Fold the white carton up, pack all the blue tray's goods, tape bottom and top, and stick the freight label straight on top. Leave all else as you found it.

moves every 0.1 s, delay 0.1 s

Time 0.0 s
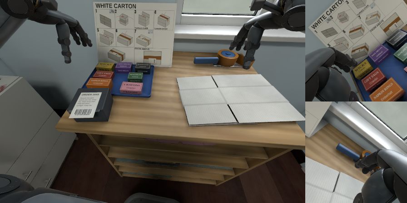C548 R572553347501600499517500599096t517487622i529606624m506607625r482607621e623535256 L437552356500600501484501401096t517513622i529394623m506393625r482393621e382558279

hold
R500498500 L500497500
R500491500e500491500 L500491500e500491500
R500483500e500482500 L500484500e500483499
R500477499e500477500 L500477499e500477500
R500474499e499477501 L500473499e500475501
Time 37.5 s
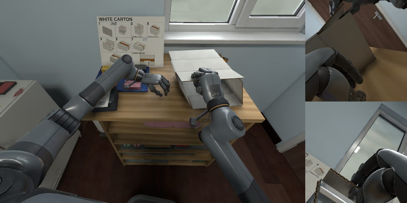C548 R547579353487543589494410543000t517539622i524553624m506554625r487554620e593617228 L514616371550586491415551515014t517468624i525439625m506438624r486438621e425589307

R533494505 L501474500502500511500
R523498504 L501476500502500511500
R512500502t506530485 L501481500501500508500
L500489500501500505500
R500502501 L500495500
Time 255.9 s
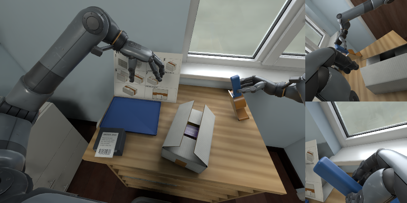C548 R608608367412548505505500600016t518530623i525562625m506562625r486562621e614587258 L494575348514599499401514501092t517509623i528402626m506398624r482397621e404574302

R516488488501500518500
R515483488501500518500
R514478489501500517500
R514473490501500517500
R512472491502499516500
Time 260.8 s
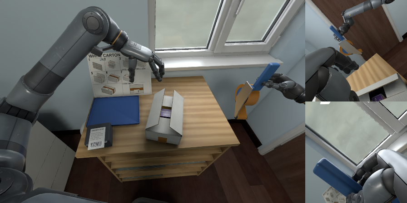C548 R618590359400500506506500600016t517529623i525562624m506561624r486561621e615586258 L495576348513599499401513502090t517507623i528403626m506398624r482398621e404574302

R472504521504502500500 L515532492501504503500i500500499m500505500r500505500
R462506531505503499500 L521545491500506504500i500498498m500503500r500503500
R456507536507504499500 L525552490500506504500r500502500
R454507537507504500500 L526554489501506505500
R453507537507504500500 L525553487502507505500t500499500i500497499
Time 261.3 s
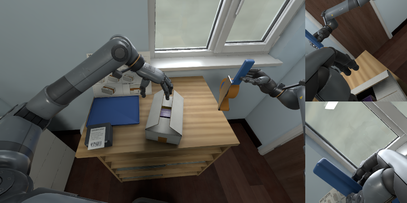C548 R598594375401500511511490599016t517529623i525562624m506561624r486561621e606593265 L507600343505600499401505512083t517503623i528403625m506404624r483404621e410582302

R453507536507504499500 L523550488501506504500t499500500i500501500
R453508536507504499500e475501526 L517545491501504503500
R453508536507504499500e474496528 L510539494501503501500
R453508532506503499500e473496526 L505533497501501500500
R454507526504503499500 L501527498t500495500i500502500m500503500r500503500
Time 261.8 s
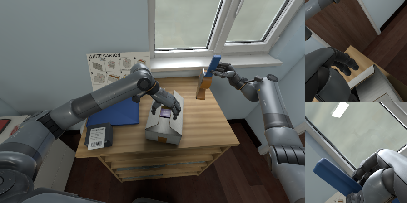C548 R573599395401500517516477596016t517529623i525562624m506561624r486561621e592593279 L515624339500600500402500519083t516503623i528404625m506404624r483404621e416590301

R457507518 L499519499t500490500i499508500m500509500r501509500
R460506510501501500500 L500514498t500486500i499512500m500512500r501512500
R462506505 L500510499t500487500i499511500m500512500r501512500
R462506503500501500500 L500508499t501496500i500499500m500499500r500502500
R462507503499500500500 L501508499t501497500i500497500m500497500
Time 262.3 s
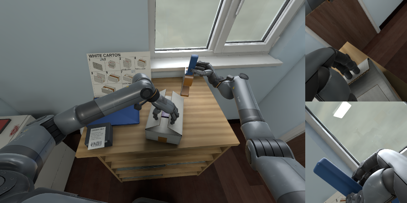C548 R548603401402500519518476595016t517529623i525562624m506561624r486561621e581596282 L515631339500600500402500519060t516490623i527413625m506413624r484416621e416593300

R461506503499500501500 L501508499
R463505503499500501500 L500509499t500494500i500505500m500505500r500504500
R466506502499500500500e489503501 L499510499t500495500
R475503502 L499510499t500495500m500505500
R484502501 L500509499t501494500i500504500m500505500r500503500
